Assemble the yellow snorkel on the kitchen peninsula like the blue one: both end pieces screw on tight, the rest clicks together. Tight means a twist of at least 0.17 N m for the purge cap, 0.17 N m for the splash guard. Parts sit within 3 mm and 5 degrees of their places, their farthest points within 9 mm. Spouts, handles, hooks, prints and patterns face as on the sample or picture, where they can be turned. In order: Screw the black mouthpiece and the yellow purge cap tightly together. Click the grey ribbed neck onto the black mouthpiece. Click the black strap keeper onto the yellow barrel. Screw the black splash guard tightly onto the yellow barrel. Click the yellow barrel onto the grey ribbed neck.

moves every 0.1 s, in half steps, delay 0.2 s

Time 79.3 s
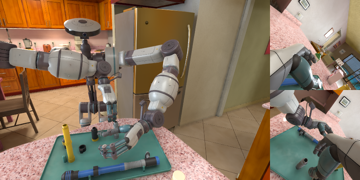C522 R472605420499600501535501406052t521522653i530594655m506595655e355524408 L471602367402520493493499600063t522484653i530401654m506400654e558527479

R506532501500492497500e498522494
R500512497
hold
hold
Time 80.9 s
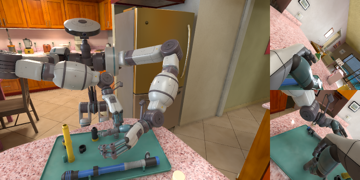C522 R476620422500600500545500411032t522530653i530582655m506584655e359535406 L471602367402520493492499600063t522484653i530401654m506400654e558527480

Rt499504500i500494500m500495500
Rt499501500i500499500m500495500
Rt500499500m500495500
Rt501506499i500494498m500498499
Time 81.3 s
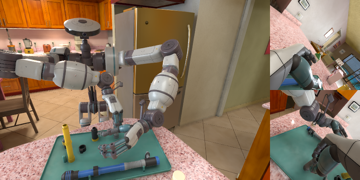C522 R476620422500600500545500411024t521533653i530576655m506578655e360534406 L471602367402520493492499600063t522484653i530401654m506400654e558527480

Rt502520495i500486495m500495497
Rt502523494i500485495
R500496500t502526492i500484494m500493497
R497474500i499484494
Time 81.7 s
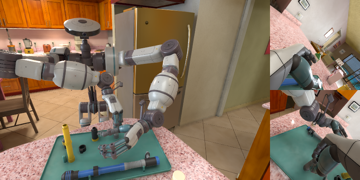C522 R476620422500600500545500411021t521534653i530574654m506576654e360534406 L471602367402520493493499600063t522484653i530401654m506400654e558527479

R492448499t503526492i499483494m500492497
R468426494i499482494e455452510
R441420492t503526492e425448515
R416422486t503528491i498481493m501490496e401452519
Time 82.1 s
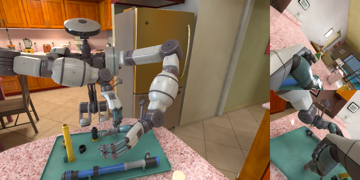C522 R475613421500600499545500411019t521535653i530574654m505576654e358531406 L471602367402520493493499600063t522484653i530401654m506400654e558527480

R407430484t504531489i498480492m501489495e389462523
R401444483t505533488i498479491m501488495e383474525
R408452482500500500500e391480529
R436488489m502488495e425498517
